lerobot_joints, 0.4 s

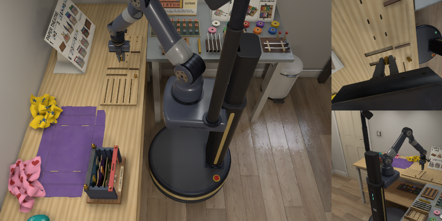R joints 34 48 90 0 41 -127, 440 -255 105, 1 -1 -100, -100 -6 -1, 15. Torso joints 579. Base. Camera 104 876 1293, 4 -56 -83, -100 -7 0
{"j1.pos": 33.8, "j2.pos": 48.4, "j3.pos": 89.7, "j4.pos": -0.2, "j5.pos": 41.4, "j6.pos": -127.3, "grip.pos": 14, "t1.pos": 579.4, "forward.pos": 0.0, "left.pos": 0.0, "turn_left.pos": 0.0}

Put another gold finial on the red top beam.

{"j1.pos": 20.7, "j2.pos": 38.5, "j3.pos": 102.9, "j4.pos": 0.1, "j5.pos": 38.4, "j6.pos": -114.4, "grip.pos": 0, "t1.pos": 579.4, "forward.pos": 0.0, "left.pos": -0.2, "turn_left.pos": 0.0}
